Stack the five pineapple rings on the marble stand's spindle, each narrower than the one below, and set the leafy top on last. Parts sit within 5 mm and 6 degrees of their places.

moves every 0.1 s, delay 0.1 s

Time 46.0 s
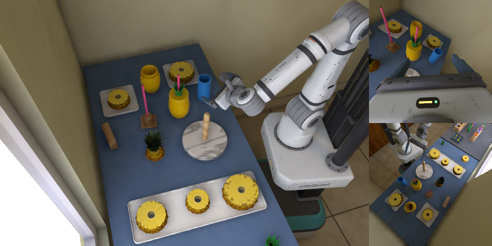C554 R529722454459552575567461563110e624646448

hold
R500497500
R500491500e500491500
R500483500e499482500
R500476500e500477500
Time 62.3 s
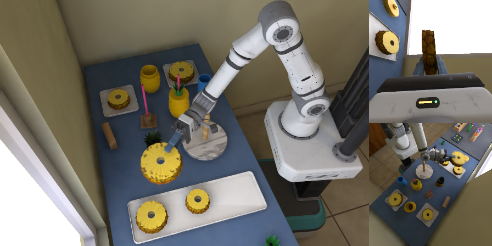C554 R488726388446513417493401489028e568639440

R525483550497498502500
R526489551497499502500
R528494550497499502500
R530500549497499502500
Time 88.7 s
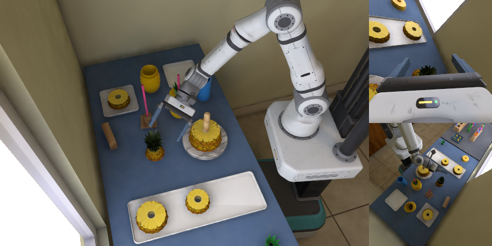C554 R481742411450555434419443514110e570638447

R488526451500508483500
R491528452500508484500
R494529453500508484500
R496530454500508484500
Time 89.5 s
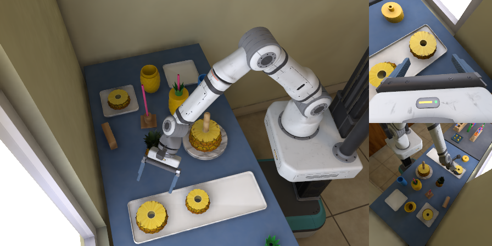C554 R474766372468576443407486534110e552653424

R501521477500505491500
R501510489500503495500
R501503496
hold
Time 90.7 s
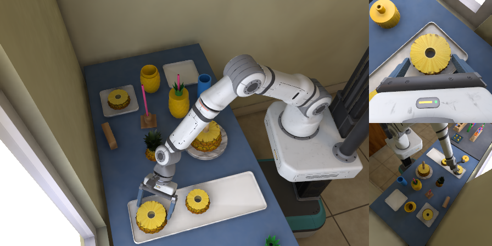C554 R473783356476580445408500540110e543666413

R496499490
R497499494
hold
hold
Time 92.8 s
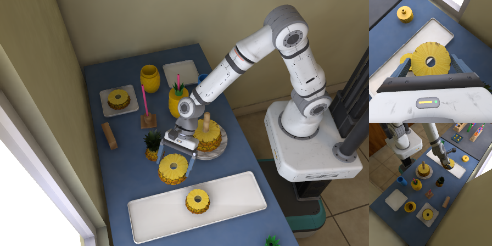C554 R492750386473579446411500545103e570639432

R525472542
R526473543501502500500
R526475544501502500500
R526476544500502500500
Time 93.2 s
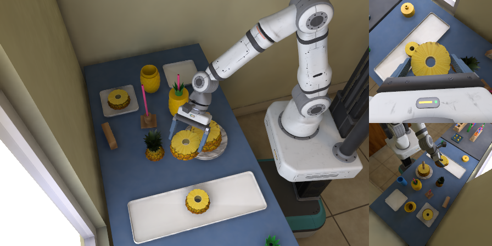C554 R503739403471580447412500547103e587631441

R526478545500502499500
R526481546
R527485547501502500500
R526491545
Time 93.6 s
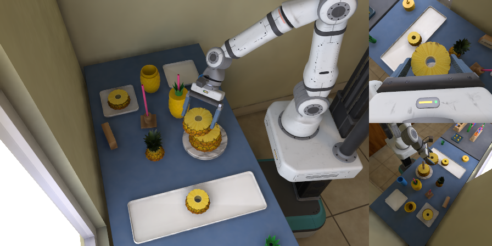C554 R515730422470580447413500549103e603627445

R520502535
R511511522
R504511510500500499500
hold
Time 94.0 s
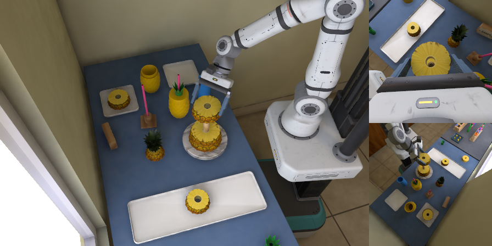C554 R522732435470580448413500550103e609626446

hold
hold
R500500501
R501506501
R502513501
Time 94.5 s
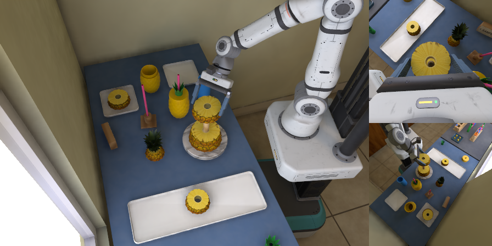C554 R522733435470580448414500550103e608627447

R502517501
R501519501
R500524500
R500531500
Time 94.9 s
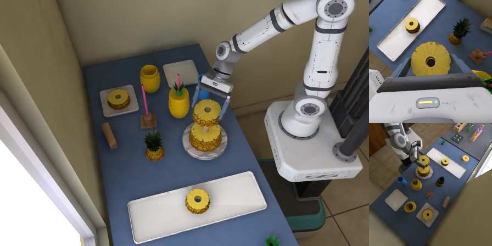C554 R522739435470580448414500550103e603627448

R500536500
R500537500
R501533500
R501527500
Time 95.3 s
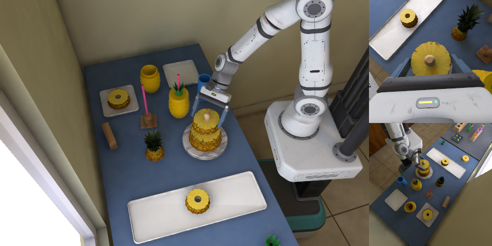C554 R522754435470580448414500550103e590630452

R501520501
R500514500
R500507500
hold
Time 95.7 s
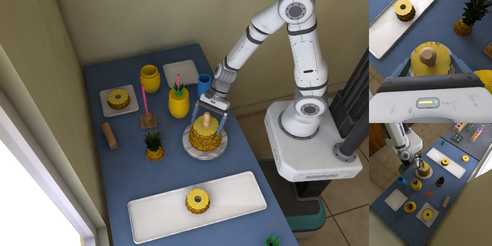C554 R522763435470580448414500550103e580634455

hold
hold
R500499500
hold
R500500500
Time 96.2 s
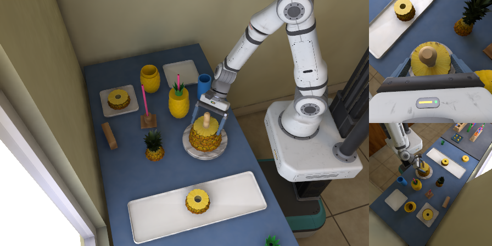C554 R522764435470580448414500550103e580634455

hold
R500499500
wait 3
R500500500500500500510
hold
hold
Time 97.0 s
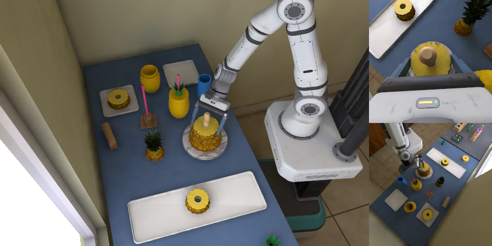C554 R522764435470580448414500550103e580634455

hold
hold
R503495504
R507486511
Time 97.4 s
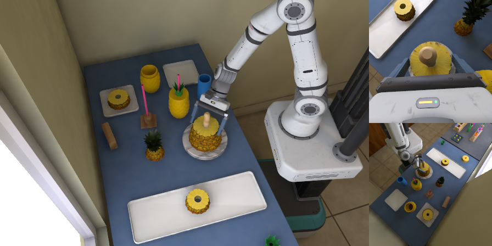C554 R522763435470580448414500550110e580634455

R510474519500502500500
R510464525500505499500
R506458529501507499500
R501455532501509498500
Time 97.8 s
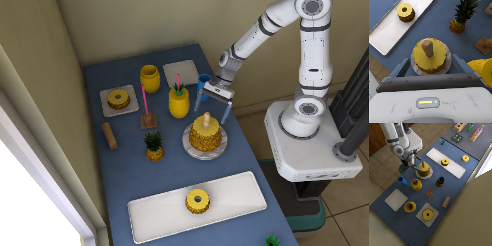C554 R526752444468580449416501554110e592630454

R494455533501511497500
R487457533501511498500
R479461532501511498500
R471466532501511498500
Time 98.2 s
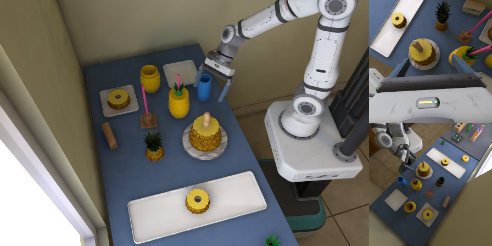C554 R523733458463582456425502566110e607627450

R463473531501511498500
R457480530501511498500
R453487528501511498500
R450494525501511499500
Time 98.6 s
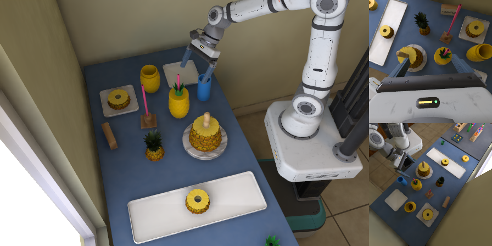C554 R507722471459584463437504578110e603628452

R449502522501511499500
R449508520501511499500
R449514518501511499500
R449520517501511499500
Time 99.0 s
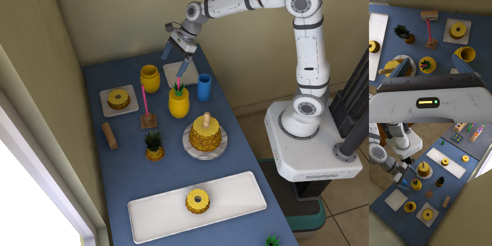C554 R485723480456585471450504587110e587632459

R451525514501511499500
R453528513501511500500
R455531511502511500500
R457534510502511499500
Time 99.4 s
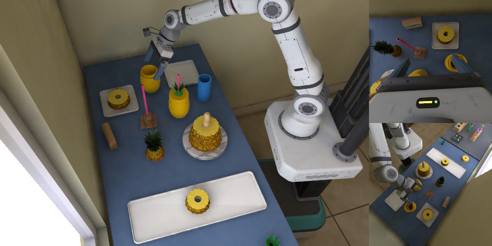C554 R465734487454586479465504594110e570641465

R459538507501511499500
R461540507501511500500
R463542506501511500500
R465544505501510500500
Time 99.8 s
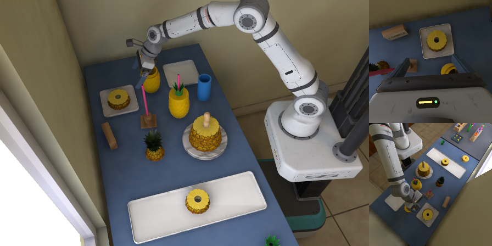C554 R447750491453587488480502598110e554653469

R468546504502510500500
R471547503502511500500
R476541502501509500500
R482532501501507500500
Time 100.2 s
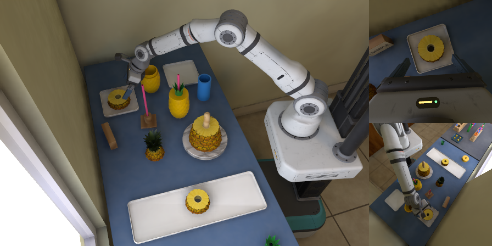C554 R434769492453588497496501600110e540669470

R490520500501504500500
R496508499500502500500
R500501500
hold
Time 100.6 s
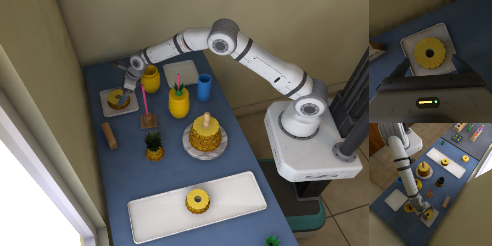C554 R430776492453588500501501600110e534677470

hold
R497504500
R493511499
R491516498
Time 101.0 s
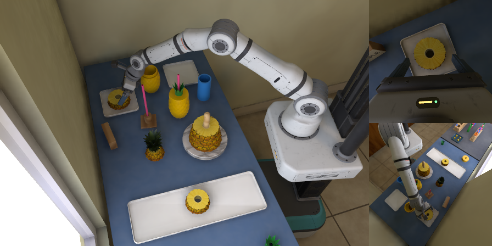C554 R429777493453588500501501600110e534677470

R490516498
R490512499
R491509500
R494505500
